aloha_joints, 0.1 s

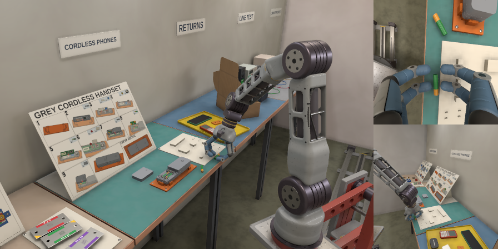R joints 91 6 128 28 48 -53, 402 -386 807, 35 -2 -94, 50 -84 21, 17, tips 18 -16 131, 18 16 130, -18 16 130, -18 -16 130. Torso joints 178. Base. Camera 1078 524 1467, -46 -79 -41, -87 50 2
[1.584, 0.105, 2.239, 0.490, 0.843, -0.923, 0.13, 0.018, -0.016, 0.131, 0.018, 0.016, 0.130, -0.018, 0.016, 0.130, -0.018, -0.016, 0.130, 0.178, 0.000, 0.000, 0.000]

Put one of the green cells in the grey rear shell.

[1.584, 0.109, 2.241, 0.493, 0.839, -0.928, 0.10, 0.018, -0.012, 0.131, 0.018, 0.013, 0.130, -0.018, 0.013, 0.130, -0.018, -0.013, 0.131, 0.178, 0.000, 0.000, 0.000]
